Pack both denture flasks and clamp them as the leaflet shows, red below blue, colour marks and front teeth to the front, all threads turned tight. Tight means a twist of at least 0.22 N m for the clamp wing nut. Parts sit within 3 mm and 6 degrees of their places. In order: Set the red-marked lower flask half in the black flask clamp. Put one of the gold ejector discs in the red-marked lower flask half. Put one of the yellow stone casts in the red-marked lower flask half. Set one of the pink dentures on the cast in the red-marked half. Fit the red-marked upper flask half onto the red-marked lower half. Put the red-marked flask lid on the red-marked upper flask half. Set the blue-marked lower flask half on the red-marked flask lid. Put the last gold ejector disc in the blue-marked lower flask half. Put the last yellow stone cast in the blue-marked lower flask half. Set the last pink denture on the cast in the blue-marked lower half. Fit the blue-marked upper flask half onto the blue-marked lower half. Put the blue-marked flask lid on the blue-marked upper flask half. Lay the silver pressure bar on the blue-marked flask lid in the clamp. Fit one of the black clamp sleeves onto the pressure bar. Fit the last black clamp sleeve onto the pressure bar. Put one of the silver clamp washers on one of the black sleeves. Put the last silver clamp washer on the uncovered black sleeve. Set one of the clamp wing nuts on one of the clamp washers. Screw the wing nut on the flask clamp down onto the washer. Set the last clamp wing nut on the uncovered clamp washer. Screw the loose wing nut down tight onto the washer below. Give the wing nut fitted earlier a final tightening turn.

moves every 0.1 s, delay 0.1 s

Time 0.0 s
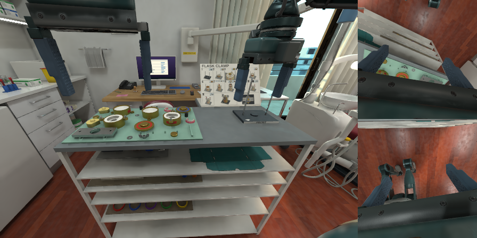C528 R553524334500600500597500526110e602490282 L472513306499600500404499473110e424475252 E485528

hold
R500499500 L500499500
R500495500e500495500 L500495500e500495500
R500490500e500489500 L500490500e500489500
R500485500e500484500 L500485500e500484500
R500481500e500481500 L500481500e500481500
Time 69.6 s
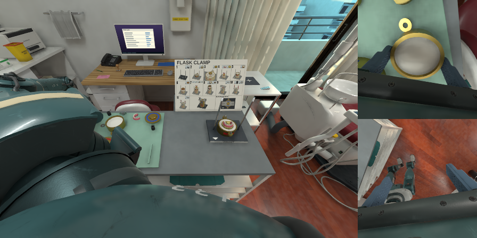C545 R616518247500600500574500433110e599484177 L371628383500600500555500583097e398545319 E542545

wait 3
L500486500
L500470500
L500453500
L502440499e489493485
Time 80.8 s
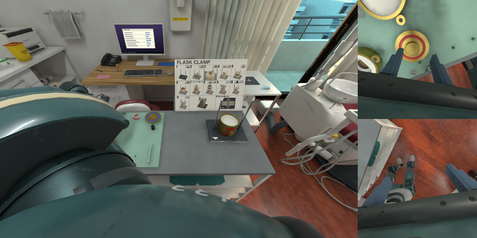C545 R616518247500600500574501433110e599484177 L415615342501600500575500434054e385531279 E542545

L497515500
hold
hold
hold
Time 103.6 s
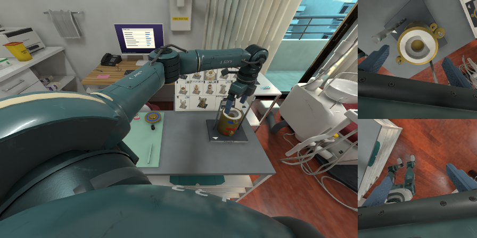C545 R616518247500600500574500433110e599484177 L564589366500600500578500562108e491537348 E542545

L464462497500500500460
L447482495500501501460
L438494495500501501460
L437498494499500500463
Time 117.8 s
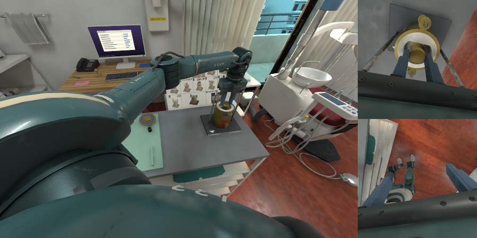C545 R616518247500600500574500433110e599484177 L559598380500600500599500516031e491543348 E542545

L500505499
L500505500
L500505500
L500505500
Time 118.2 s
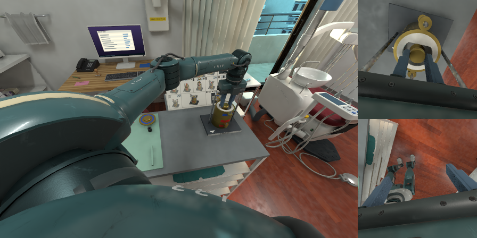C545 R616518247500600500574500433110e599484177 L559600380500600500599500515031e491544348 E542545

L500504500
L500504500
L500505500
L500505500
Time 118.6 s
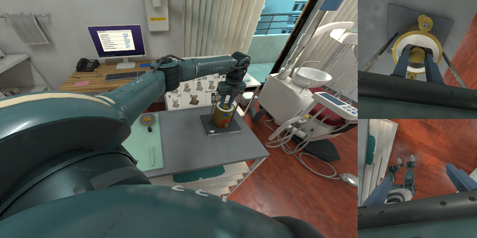C545 R616518247500600500574500433110e599484177 L559602380500600500599500515031e491545348 E542545

L500505500
L500504500
hold
hold
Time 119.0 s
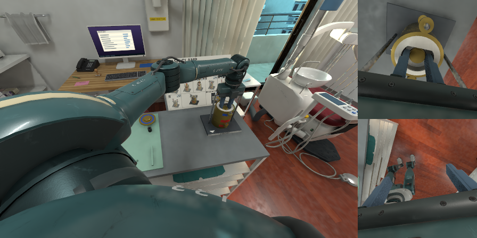C545 R616518247500600500574500433110e599484177 L559604380500600500599500515031e491546348 E542545

hold
L500500500500500500510
L500500500500500500503
L500493500
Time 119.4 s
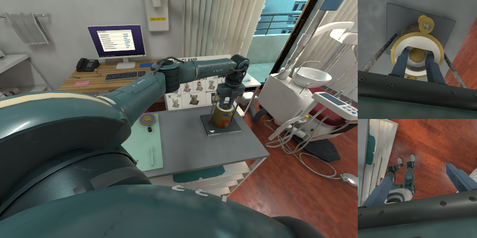C545 R616518247500600500574500433110e599484177 L559605380500600500599500515035e491546348 E542545

L500480500
L500463500
L500448500
L494441500500499500500
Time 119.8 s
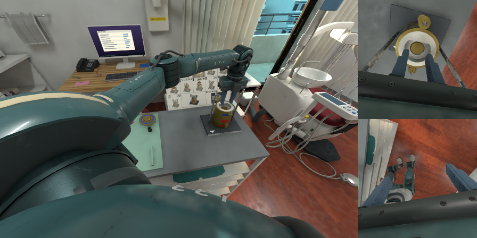C545 R616518247500600500574500433110e599484177 L559593380500600500599500515034e490542348 E542545

L482444501
L465458502500497501538
L447479503499495500500
L437494503499494500500
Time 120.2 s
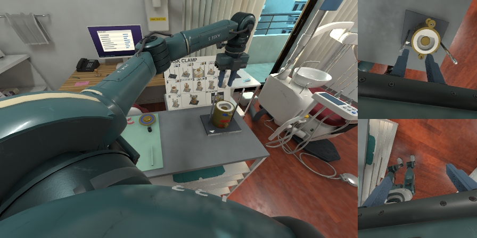C545 R616518247499600500574501433110e599484177 L548572380500600501598500518039e483532351 E542545

L434501503499494500500
L437505503500494501500
L438508502500493501500
L440511502499493500500
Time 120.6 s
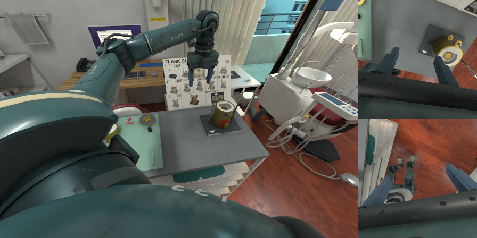C545 R616518247499600500574501433110e599484177 L520573381500600501596500527072e455534353 E542545

L441514503499493500500
L442516503499493501500
L443516502500493501500
L443517502500493501500
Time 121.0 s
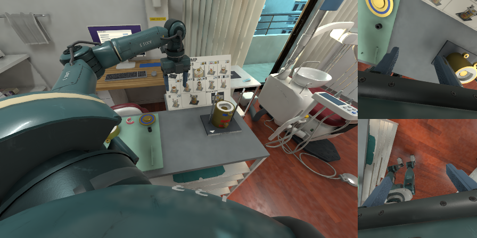C545 R616518247499600500574501433110e599484177 L495579382500600500593500538072e432537348 E542545

L444517503500494500500
L444516503500494500500
L444516502500493500500
L443517502500493500500
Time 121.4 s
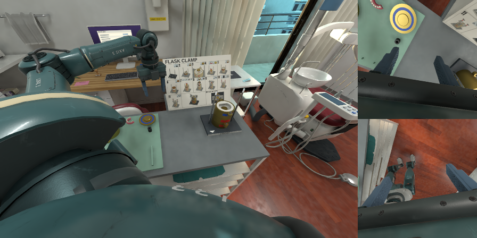C545 R616518247499600500574501433110e599484177 L470586383500600500588500547072e414538337 E542545

L444517502500493501500
L444516503500493501500
L444516503500493500500e480499476
L444516503500493500500e483501478
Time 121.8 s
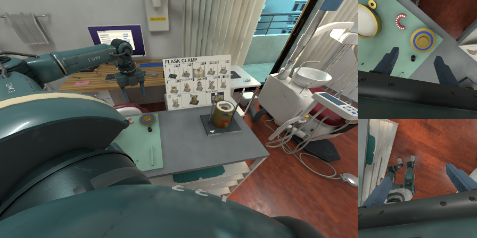C545 R616518247500600500574501433110e599484177 L445593384500600500583500556072e402536325 E542545

L443516502500494500500e486500481
L444516502500494500500e489498483
L444517502500493501500e492498487
L444517502500493501500e494499490
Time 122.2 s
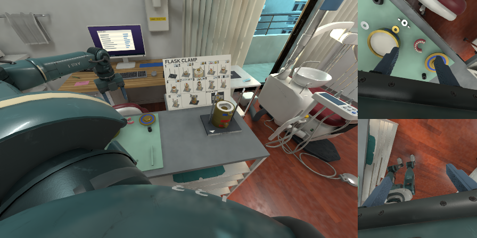C545 R616518247500600500574500433110e599484177 L420600385501600500577500564072e396536316 E542545

L444516503501493500500e496500494
L444516503501493500500e498501497
L444516502500493501500e501502502
L447515502500494501500e503503506
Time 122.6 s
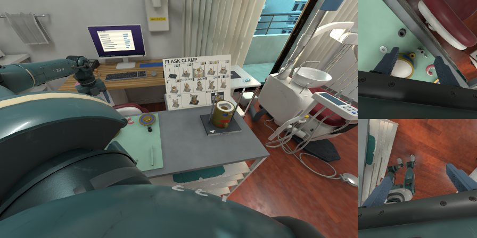C545 R616518247500600500574500433110e599484177 L396608386501600500570500572072e394536313 E542545

L453514502501495500500
L466510502501496500500
L484504501500498501500
hold
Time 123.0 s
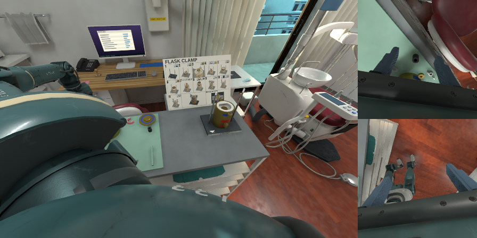C545 R616518247500600500574500433110e599484177 L378613387501600500564499577072e396538316 E542545

hold
hold
B498502505
B492508520
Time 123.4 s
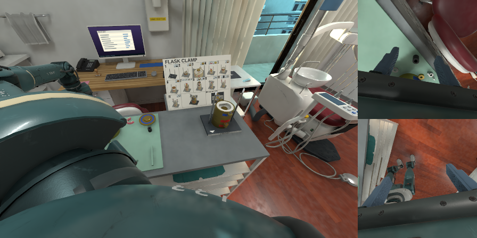C545 R616518247500600500574501433110e599484177 L378613387500600500565500576072e396538317 E542545

B483515537
B477520549
B477521549
B482517539
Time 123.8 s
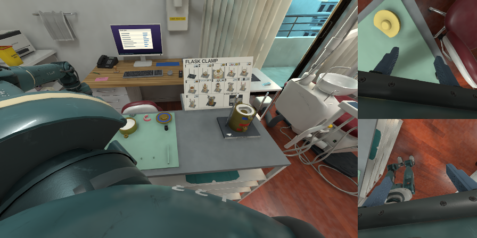C545 R616518247500600500574500433110e600484175 L378613387500600500564500577072e400538319 E542545

B491509520
hold
hold
hold
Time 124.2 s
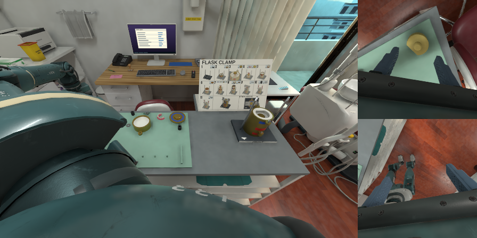C545 R616518247500600500574500433110e599484177 L378613387500600500564500576072e396538317 E542545

hold
hold
hold
hold
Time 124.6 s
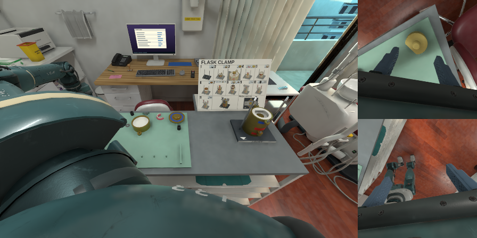C545 R616518247500600500574500433110e599484177 L378613387500600500564500576072e396538317 E542545

L499513500500498500500
L497525500500496500500
L498528500500497500500
L499525500500498500500
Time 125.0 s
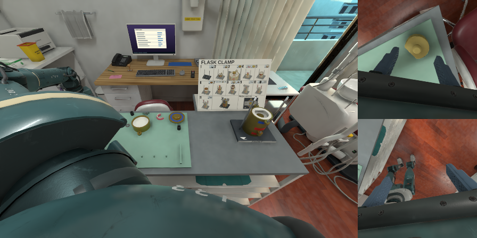C545 R616518247500600500574500433110e599484177 L377620387500600500562500579072e398538319 E542545

L499520500
L499514500
L500508500
L500502500
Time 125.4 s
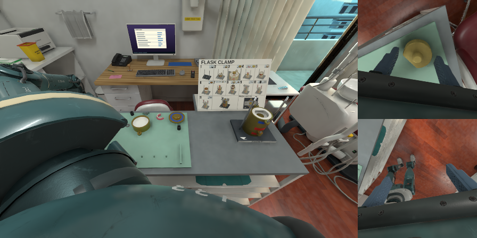C545 R616518247500600500574500433110e599484177 L377628386500600499561500580072e401540323 E542545

hold
L500500500500500500476
hold
L500500500
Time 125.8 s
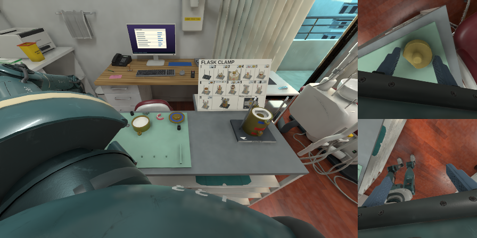C545 R616518247500600500574500433110e599484177 L377628386500600500561500580062e401540324 E542545

hold
hold
hold
L500486500
L501470500
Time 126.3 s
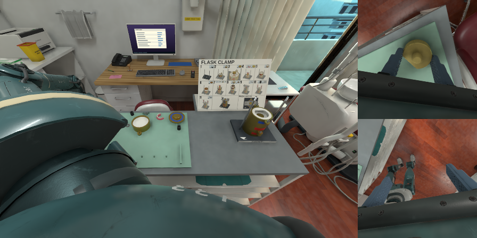C545 R616518247500600500574500433110e599484177 L377628386500600500561500579056e401540324 E542545

L504454499500502500500
L510445498500506500500e485493476
L527449496500516500500
L545461494500527499500
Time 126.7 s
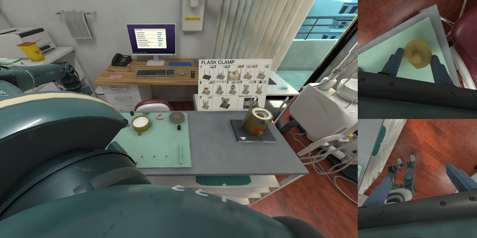C545 R616518247500600500574500433110e599484177 L379610386500600500564500577056e395537315 E542545

L557472493500535500500
L562480493499539500500
L564483493499540499500e501502503
L564484492499539499500
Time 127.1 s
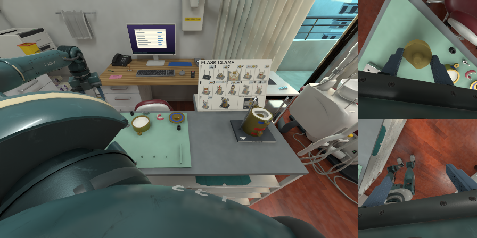C545 R616518247500600500574500433110e599484177 L401596384499600501592501538056e392534309 E542545

L564483492500540499500
L565483492499540500500
L565483492499540500500
L564484493499539499500
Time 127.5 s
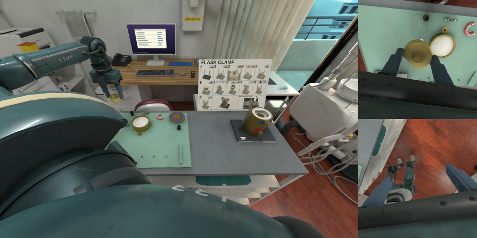C545 R616518247500600500574500433110e599484177 L429589380499600501598501480056e394535313 E542545

L563484493499539499500
L563483492500539500500
L564483492500539500500
L563483492499538499500
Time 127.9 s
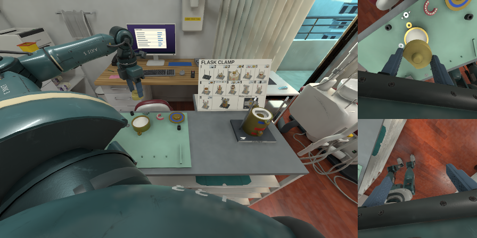C545 R616518247500600500574500433110e599484177 L457581377499600501569501428056e403536326 E542545

L563483492499539499500
Re500500500 L562483493500538500500e542499532
L562484493500538500500e547496530
L562485493500537500500e549495526
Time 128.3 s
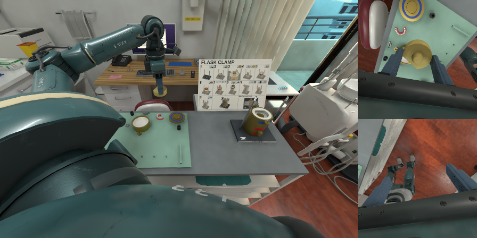C545 R616518247500600500574500433110e599484177 L484574374500600500517500402056e419537340 E542545

L562488492500535499500
L562491492500534499500
L560495493500531499500
L560498493501529499500e553493509
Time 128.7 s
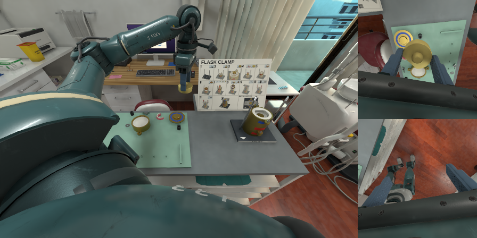C545 R616518247500600500574500433110e599484177 L511568371500600500464499407056e442535351 E542545

L559500493501527499500e551487504
L556501493500525500500
L547502494500521500500
L535502496501516499500
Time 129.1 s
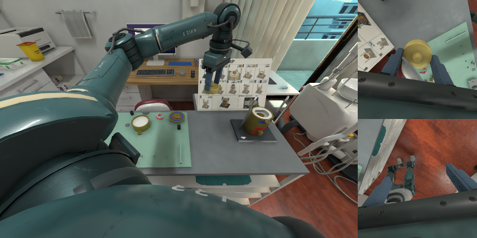C545 R616517247500600500574500433110e599484177 L537567368499600500429499430056e466531353 E542545

L519502498501508499500
hold
hold
hold
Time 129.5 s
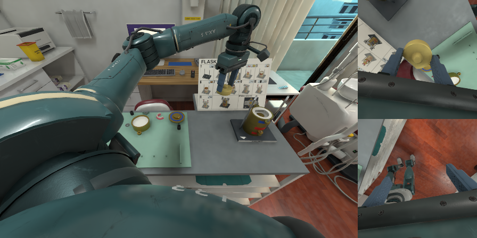C545 R616517247500600500574500433110e599484177 L547568366500600501419500441056e475530352 E542545

B501499500
B503496500
B508491500
B514485500
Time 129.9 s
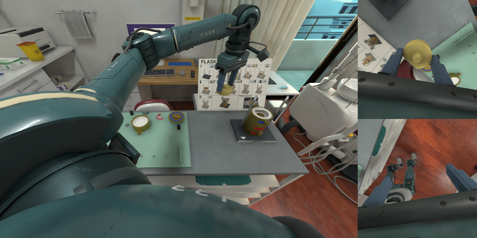C545 R616517247500600500574500433110e599484177 L547568366500600501419500441056e475530352 E542545

B519479500
B524473500
B527469500
B529467499
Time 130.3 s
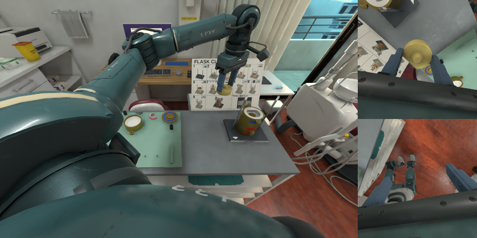C545 R616517247500600500574500433110e599484177 L547568366500600501419500441056e475530352 E542545

B530466499
B531466500
B530468500
B527470500
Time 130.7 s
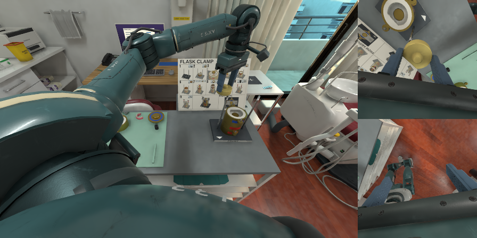C545 R616517247500600500574500433110e599484177 L546568367500600501419500441056e474530352 E542545

B523473500
B520478500
B515484500
B509490500
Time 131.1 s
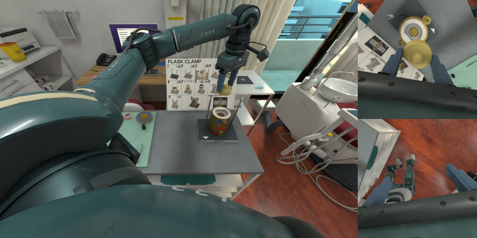C545 R616517247499600500574501433110e599484178 L546568367500600501419500441056e474530352 E542545

B504496500
hold
L499499500
hold
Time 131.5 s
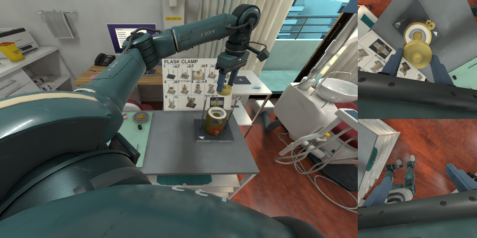C545 R616517247499600500574501433110e599484178 L546568367500600501419500441056e475530352 E542545

hold
hold
hold
hold
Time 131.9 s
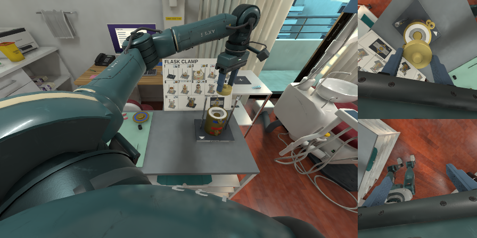C545 R616517247500600500574500433110e599484177 L546568367500600501419500441056e474530352 E542545

L501512499500501500500
L501526499499502500500
L500540500
L500547501
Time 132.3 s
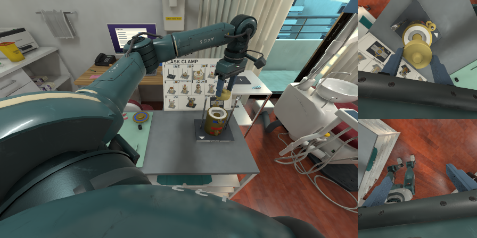C545 R616517247500600500574500433110e599484177 L547575366500600500418500442056e474533353 E542545

L500543500
L500532500
L500518500
hold
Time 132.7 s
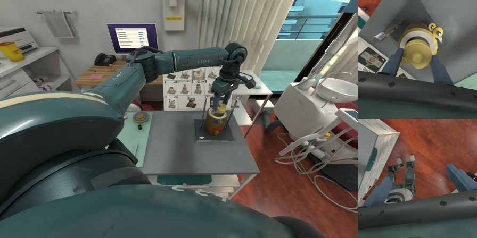C545 R616517247500600500574500433110e599484177 L547592366500600499418500442056e473541353 E542545

hold
hold
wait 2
L499502500500499500500
L499504500
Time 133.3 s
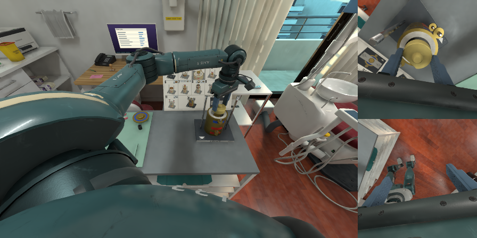C545 R616517247500600500574500433110e599484177 L547593366500600500418500442056e473542353 E542545

L499505500
L500505500
L500506500
L500506500
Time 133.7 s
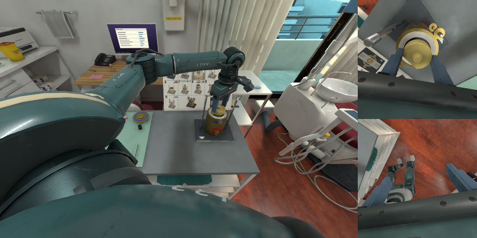C545 R616517247500600500574500433110e599484177 L547595366500600500419500442056e472542353 E542545

L500505500
L500505500
L500505500
L500505500
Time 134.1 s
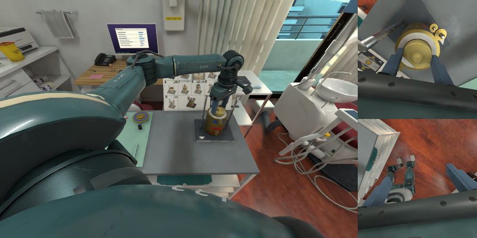C545 R616517247500600500574500433110e599484177 L547597366500600499419500442056e473544353 E542545

L500505500
L500505500
hold
hold
